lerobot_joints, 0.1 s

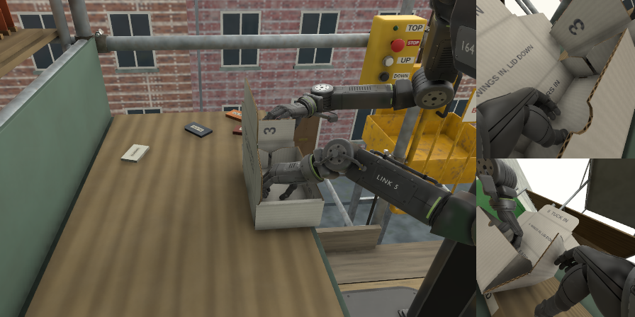R joints -22 15 23 97 109 -52 -94, 401 -297 93, 59 38 -71, 60 37 71, 70, tips 13 -2 105, 17 81 105, 3 81 105, -11 81 102, -24 82 89. L joints 14 3 -58 87 -17 -49 42, 441 -111 38, 21 -11 -97, -87 43 -24, 25, tips 13 -21 105, 18 -59 105, 3 -59 105, -10 -59 102, -23 -61 91. Torso joints 841. Base. Camera 605 507 559, -10 -83 -56, -99 11 1
{"right_j1.pos": -22.5, "right_j2.pos": 15.3, "right_j3.pos": 22.9, "right_j4.pos": 96.8, "right_j5.pos": 108.7, "right_j6.pos": -52.0, "right_j7.pos": -94.3, "right_grip.pos": 87, "right_thumb_x.pos": 12.8, "right_thumb_y.pos": -2.3, "right_thumb_z.pos": 104.7, "right_index_x.pos": 17.5, "right_index_y.pos": 80.8, "right_index_z.pos": 105.2, "right_middle_x.pos": 3.2, "right_middle_y.pos": 80.6, "right_middle_z.pos": 105.4, "right_ring_x.pos": -10.7, "right_ring_y.pos": 80.8, "right_ring_z.pos": 102.1, "right_little_x.pos": -23.7, "right_little_y.pos": 81.5, "right_little_z.pos": 89.2, "left_j1.pos": 14.2, "left_j2.pos": 3.3, "left_j3.pos": -57.7, "left_j4.pos": 86.6, "left_j5.pos": -17.3, "left_j6.pos": -49.1, "left_j7.pos": 41.9, "left_grip.pos": 31, "left_thumb_x.pos": 12.8, "left_thumb_y.pos": -20.9, "left_thumb_z.pos": 104.5, "left_index_x.pos": 17.5, "left_index_y.pos": -58.8, "left_index_z.pos": 105.1, "left_middle_x.pos": 3.4, "left_middle_y.pos": -58.6, "left_middle_z.pos": 105.4, "left_ring_x.pos": -10.3, "left_ring_y.pos": -58.9, "left_ring_z.pos": 102.1, "left_little_x.pos": -22.7, "left_little_y.pos": -61.0, "left_little_z.pos": 91.4, "t1.pos": 840.8, "forward.pos": 0.0, "left.pos": 0.0, "turn_left.pos": 0.0}

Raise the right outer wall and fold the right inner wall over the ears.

{"right_j1.pos": -21.9, "right_j2.pos": 13.7, "right_j3.pos": 19.5, "right_j4.pos": 98.0, "right_j5.pos": 108.5, "right_j6.pos": -54.0, "right_j7.pos": -96.3, "right_grip.pos": 87, "right_thumb_x.pos": 12.4, "right_thumb_y.pos": -2.6, "right_thumb_z.pos": 104.7, "right_index_x.pos": 17.8, "right_index_y.pos": 81.1, "right_index_z.pos": 105.3, "right_middle_x.pos": 3.2, "right_middle_y.pos": 80.2, "right_middle_z.pos": 105.4, "right_ring_x.pos": -10.6, "right_ring_y.pos": 80.9, "right_ring_z.pos": 102.1, "right_little_x.pos": -23.6, "right_little_y.pos": 81.2, "right_little_z.pos": 89.4, "left_j1.pos": 13.9, "left_j2.pos": 3.1, "left_j3.pos": -57.7, "left_j4.pos": 85.4, "left_j5.pos": -18.3, "left_j6.pos": -48.0, "left_j7.pos": 42.6, "left_grip.pos": 43, "left_thumb_x.pos": 16.5, "left_thumb_y.pos": -10.8, "left_thumb_z.pos": 106.0, "left_index_x.pos": 17.7, "left_index_y.pos": -59.1, "left_index_z.pos": 105.4, "left_middle_x.pos": 3.4, "left_middle_y.pos": -57.9, "left_middle_z.pos": 105.2, "left_ring_x.pos": -10.3, "left_ring_y.pos": -58.9, "left_ring_z.pos": 102.1, "left_little_x.pos": -22.8, "left_little_y.pos": -60.3, "left_little_z.pos": 91.3, "t1.pos": 840.3, "forward.pos": 0.1, "left.pos": 0.1, "turn_left.pos": 0.0}
